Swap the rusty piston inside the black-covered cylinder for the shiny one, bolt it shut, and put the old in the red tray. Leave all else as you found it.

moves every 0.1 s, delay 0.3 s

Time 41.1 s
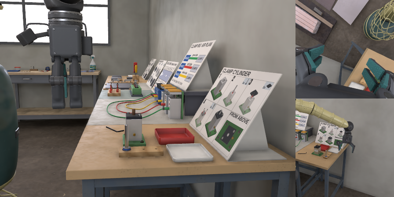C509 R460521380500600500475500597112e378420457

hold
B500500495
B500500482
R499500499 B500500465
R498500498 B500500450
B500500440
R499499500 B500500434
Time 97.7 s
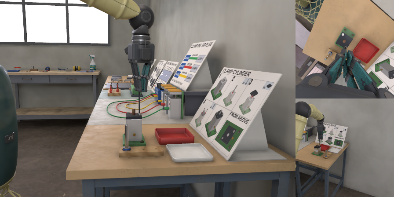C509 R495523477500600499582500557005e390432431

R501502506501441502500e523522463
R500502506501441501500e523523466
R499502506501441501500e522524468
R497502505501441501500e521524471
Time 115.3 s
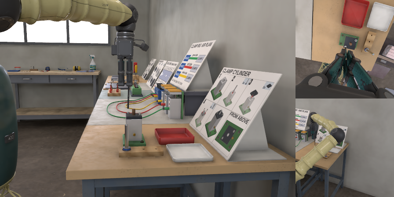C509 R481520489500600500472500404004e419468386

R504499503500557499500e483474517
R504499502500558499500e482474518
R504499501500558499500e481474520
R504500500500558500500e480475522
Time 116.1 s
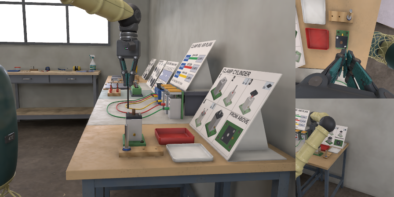C509 R483520491500600500405499532004e404447402

R502499496499558500500
R501499495500558500500e476479533
R500500495499558499500e476481534
R498499495499558499500e475482538
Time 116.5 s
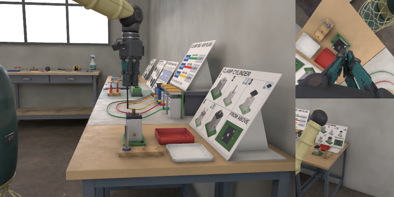C509 R485520489499600500474500597004e394436415

R498499496499558500500e475483543
R497499497500558500500e475486545
R496500497499558500500
R495500498499558499500e476492550
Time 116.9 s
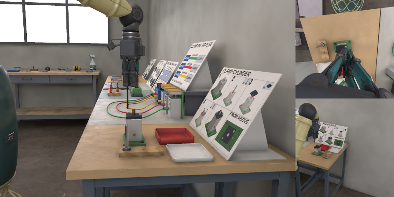C509 R485520487500600500558500582004e383428432

R496499500499558499500
R496499500500557500500
R495500501500557500500e482502553
R495500502499553500500e489502531
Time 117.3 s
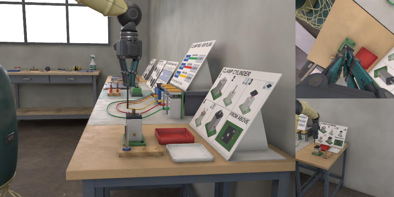C509 R483520486500600500598500518004e373425453

R496500502499548500500e496500504
R498500500500537500500e500498491
R499500500500526500500e499499499
R499499502500515500500
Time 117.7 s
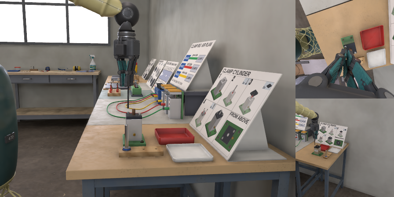C509 R481520487500600500580500440004e368425467

hold
hold
hold
R500500500
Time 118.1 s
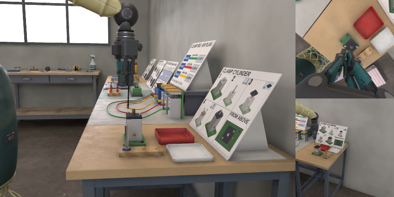C509 R481520487500600500555500417004e368425467

hold
hold
R500503500
R500506501
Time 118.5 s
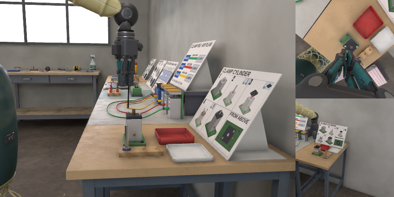C509 R481520487500600500556500417004e368425467

R500507501
R500505500
R500504500
R500504500
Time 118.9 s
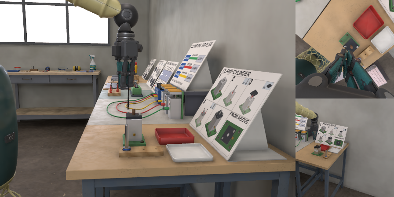C509 R481522487500600500556500417004e369425468

R500504500
R499504500
hold
R500501501
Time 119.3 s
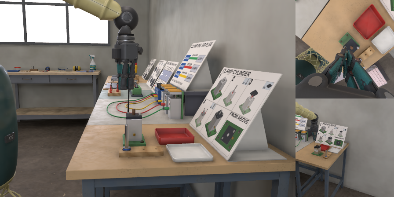C509 R481524487500600500556500417004e369426468

hold
hold
R500501500
hold
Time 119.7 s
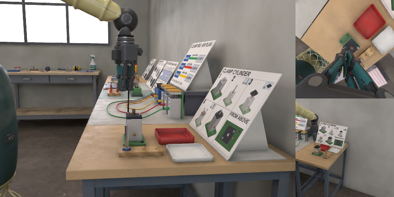C509 R481525487500600500556500417004e369426468

R500501500500499500500
R501501499500490500500
R501501499500478500500
R502501498501464500500e512498460
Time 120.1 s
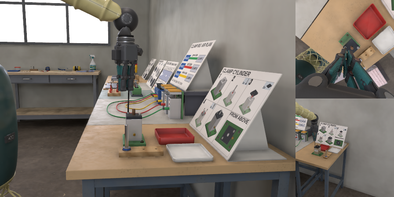C509 R481525487500600500556500417004e369426468

R503501497501454500500
R505501498501447501500e521502445
R505501499500443501500e525506443
R505501500501441500500e526510444
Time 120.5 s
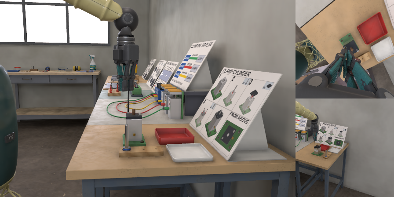C509 R481524486500600499584500446004e373425454

R505502501502441500500e526513447
R505502502502441501500e528517450
R505502504501441501500e529520453
R503502505501441501500e529522457
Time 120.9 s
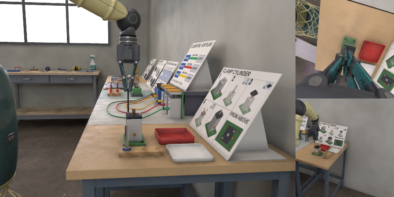C509 R483524486500600499596500527005e383428432

R502502505501441501500e528524461
R501502505501441501500e528526464
R500502506501441502500e527526468
R499502506501441501500e526526471
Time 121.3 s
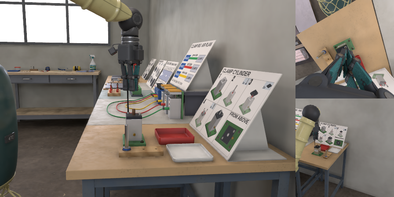C509 R485524488501600499530500596004e395437414

R497501506501441501500e525527474
R497501504501441501500e523527476
R496501503501441501500e522527478
R495501503501441501500e521527479
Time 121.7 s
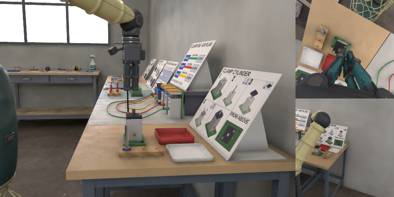C509 R485524490500600500455500589004e405448402

R495501502501441500500e519527481
R495501501501442500500e518527482
R495501500501443501500e517527483
R495501499501444501500e516527484
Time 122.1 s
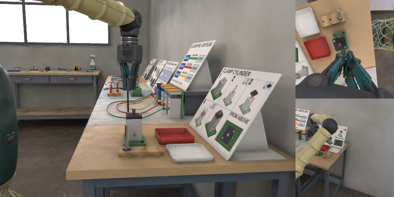C509 R483524491500600499402500521004e414459393

R495501498501444501500e515527484
R496501496501444501500e514526486
R497501496501444502500e513526487
R498501495501444502500e513526489
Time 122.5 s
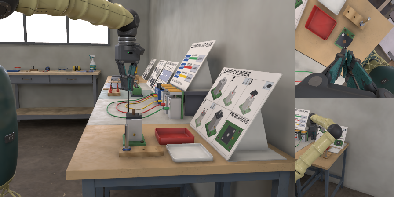C509 R481524490501600499419500441004e420470387

R499501495500445501500e513525491
R500501495500448501500e512524492
R501501496500451501500e511522494
R501501497500459501500e509517496
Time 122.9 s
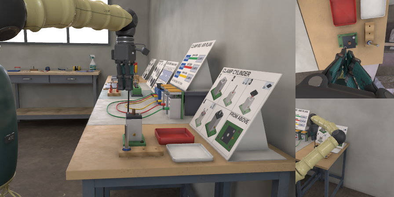C509 R480524488501600500490500401004e425480382

R501501498500470501500
R500500499500483501500
R500497500500496500500
R499492500499503500500
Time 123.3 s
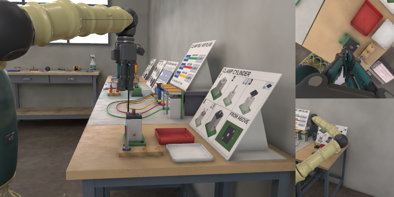C509 R481524486501600500553500415004e429487380

R499487500
R499490501
R500496501
hold
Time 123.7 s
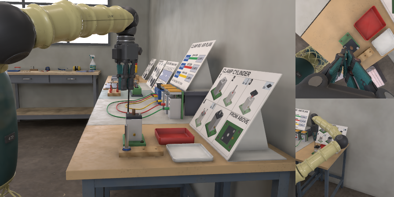C509 R481521486500600500558500419004e428486380

hold
hold
R500500501500510500500e499499500
R500500502500523500500
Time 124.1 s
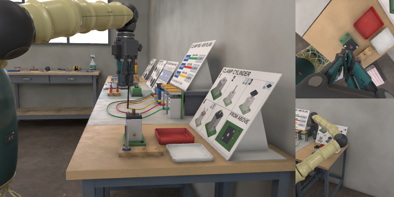C509 R481520486500600500558500419004e428485381

R500499504500536500500e493487503
R499499505500545500500e491483504
R499500505500550499500e489480505
R499500504500552499500e488478507
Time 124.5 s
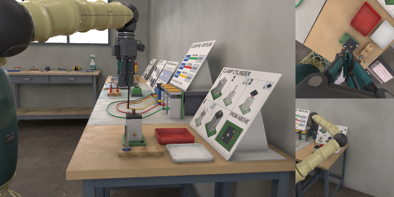C509 R481520487500600500521500402004e427482382

R500499504500554500500e487477509
R502499505500555500500e487476511
R503500504499555499500e487476512
R503500504499555499500e486476512
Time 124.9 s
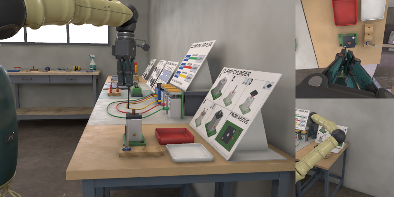C509 R481520489500600500445500416004e422473385

R503499503500556499500e484476513
R504499501500557499500
R504500500500557500500e482475515
R504500499500558500500e483476517
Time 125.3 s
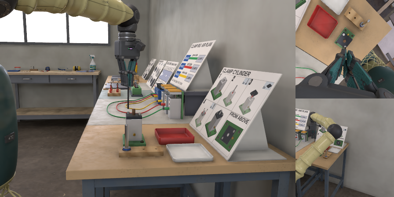C509 R482520491500600500401500485004e416462390

R505500499499558499500e482476519
R504499498499558499500e480475520
R503500497499558499500e478475522
R502500496500558500500
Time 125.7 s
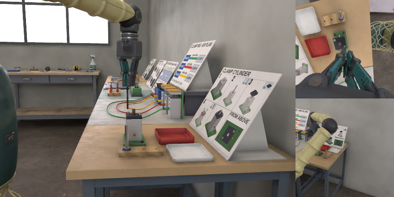C509 R484520490500600500425500566004e408452398

R501500495500558500500e477476525
R500499495499558499500e476476528
R499500496499558499500e475477531
R498500496500558500500e474478534
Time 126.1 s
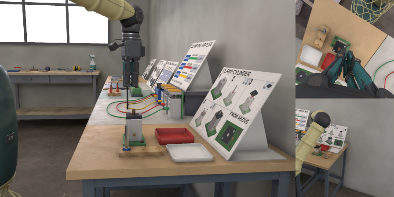C509 R485521489499600501492499600004e398441408

R498500496500558500500e474480537
R497500497499558500500e474481541
R496500498499557500500
R496500498499558499500e474486547
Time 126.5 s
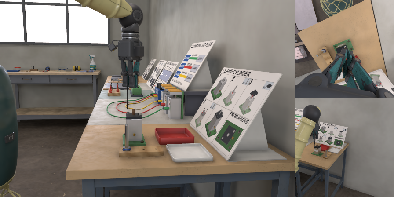C509 R484521486500600501579500562004e388432423

R495500499499558499500e475490549
R495500500499558500500e476493552
R495500502500554500500e479496552
R496500503500549500500e483499548
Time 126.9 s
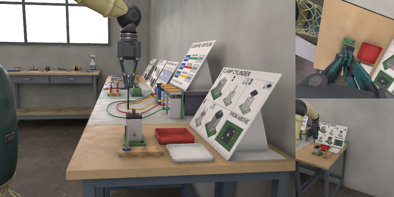C509 R482521486500600500598500479004e377426443

R497500502499539500500e487502539
R499500501499528500500
R500501500500516500500
R499503500500507500500
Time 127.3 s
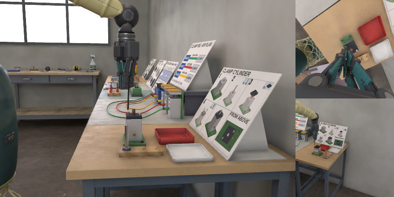C509 R481522487500600500564500423004e370425463

R499504500
R500504501
R500504501
R500504500
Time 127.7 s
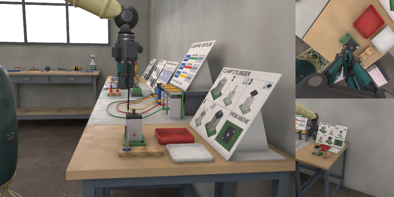C509 R481523487500600500555500417004e369426468

R500503500
R500502500
R500501500
hold
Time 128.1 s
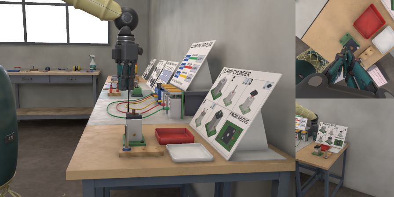C509 R481524487500600500555500417004e369426468

hold
R500501499500489500500
R501501499500477500500
R502501498501464500500e512497462
R503502498501454500500
R504502498501447500500e521502445
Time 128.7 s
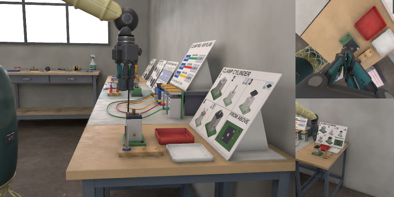C509 R481524487500600500568500427004e370425464

R505502499501443500500e525506443
R506502500501441501500e527510445
R505502501501441501500e528514447
R505502503501441500500e528517450
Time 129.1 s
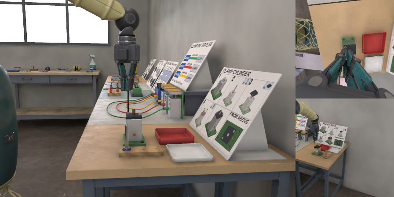C509 R483524486500600499600500506005e378426443

R504502504501441501500e528520454
R503502505501441501500e529522457
R502502505501441501500e529524460
R501502505501441501500e528525464
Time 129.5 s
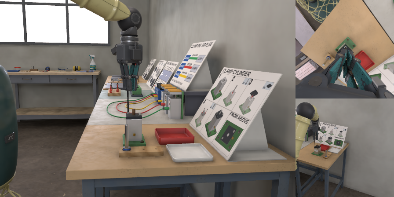C509 R485524487501600499559501581005e389432422

R500502506501441502500e527526468
R499502506501441502500e526526472
R497502506501441501500e525527474
R496501504501441501500e523527475
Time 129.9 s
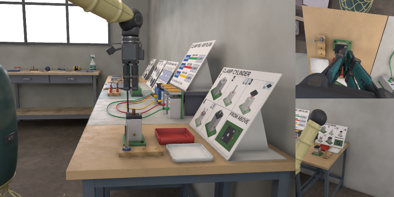C509 R485524489501600499486501599004e400442407

R496501503501441501500e522527478
R495501503501441501500e521527479
R494501502501441500500e519527481
R494501501501442500500e518527482
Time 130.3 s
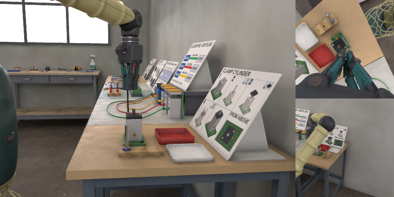C509 R484524490500600500415500552004e409453397

R495501500501443501500e517527483
R496501499501444501500e517527484
R496501498501444501500e515527485
R496501496501444501500e514526486
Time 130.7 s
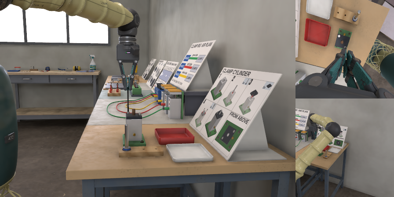C509 R482524491501600499405500468004e417464390

R497501496501444502500e514526487
R499501495501445502500e514526489
R499501495500445501500e513525491
R500501495500448501500e512523493
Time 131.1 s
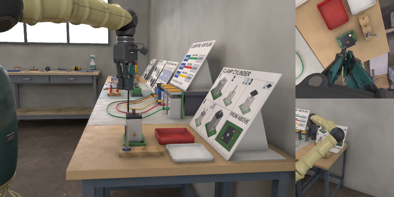C509 R480523489501600500470500405004e423475384

R501501496500451501500e511521495
R501501497500459501500e509518496
R501502498500470500500
R500500499500483500500
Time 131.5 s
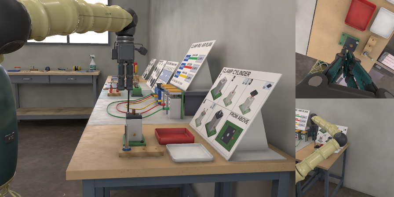C509 R481523487500600500543500410004e427485380

R500497500499497501500
R500492501499503501500
R499488501
R499490500
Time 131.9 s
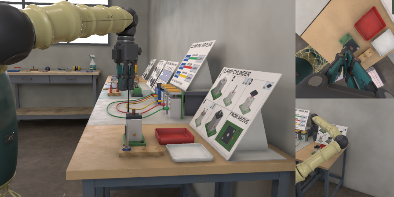C509 R481523486500600500560500420004e429487380

R500495500
hold
hold
hold
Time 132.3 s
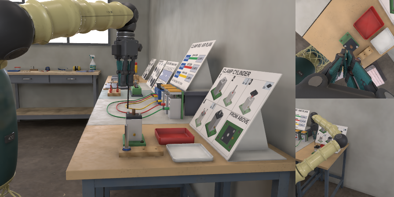C509 R481519486500600500558500419004e428485381

hold
R500500501500511500500e499498500
R500499502500523500500
R499499504500535499500e493487503
R498500505500545499500e490482505
R499500505500551500500e489479506
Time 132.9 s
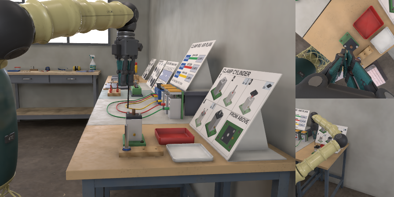C509 R481519486500600500544500410004e427484381

R499499504500552500500e488478507
R500499505499553499500e487477509
R501500505499555499500e487477511
R503499505500555500500e486476512
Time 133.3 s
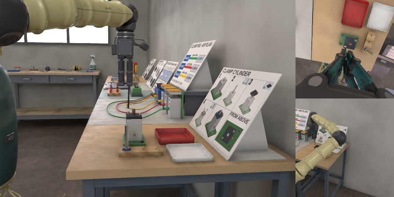C509 R480519488500600500473500404004e423475384

R503500504500555500500e485476512
R503500502500556499500e484476513
R504500502499557499500
R505499501500558499500e483475516
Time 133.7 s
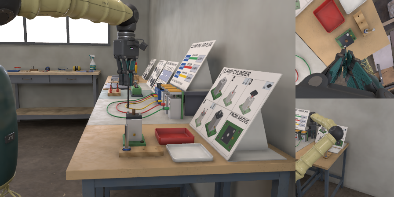C509 R481520490499600500416500445004e417465389

R505499500500558499500e483476516
R505500498500558500500e481476518
R504500497499558500500e480475520
R503500497499558499500e479475522
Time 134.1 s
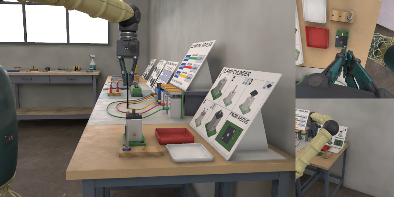C509 R483520491500600500404500528004e410454396

R502500496499558499500
R501500495500558500500e476476526
R501499496500558500500e476478527
R500500496499558499500e476478531
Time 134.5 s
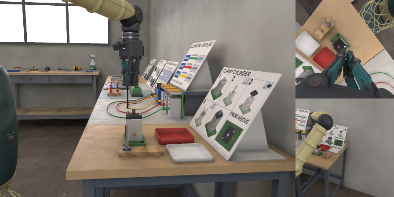C509 R485520490500600500460500592004e401443406

R498500495499558499500e474478534
R497500496499558500500e474479537
R497500496500558500500e474482540
R496500497500558500500e474484544
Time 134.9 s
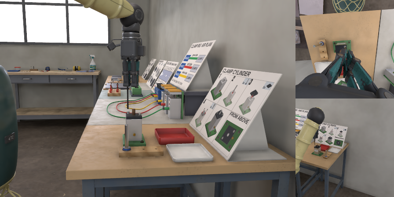C509 R485521488500600500545500589004e390434419

R495500498499558500500e474486547
R495500500499558499500e475489550
R495501501499557499500e476493553
R495500501499554500500e479497552
